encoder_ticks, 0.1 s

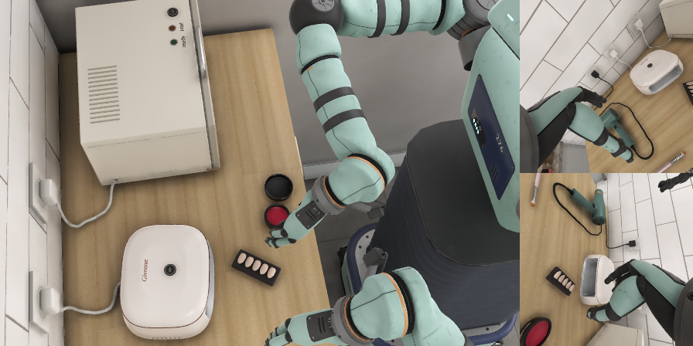R joints 106 25 -81 105 81 -103 91, 478 76 1015, 35 -34 -87, 77 64 6, 34, tips 12 8 105, 12 71 105, 5 37 62. L joints 74 86 -35 116 114 -105 82, 486 297 1141, 0 0 -100, -100 0 0, 81, tips 13 10 103, 18 -89 104, 3 -90 105. Torso joints 232. Camera 584 491 2082, -7 -44 -89, -99 15 0
3255,2334,1123,3246,2970,873,3079,34,12,8,105,12,71,105,5,37,62,2893,3032,1655,3369,3347,857,2978,81,13,10,103,18,-89,104,3,-90,105,232

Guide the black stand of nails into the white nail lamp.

3195,2279,1075,3202,2828,941,2971,34,12,7,105,13,72,106,5,37,62,2893,3032,1655,3369,3347,857,2978,81,13,10,103,18,-89,104,3,-90,105,233
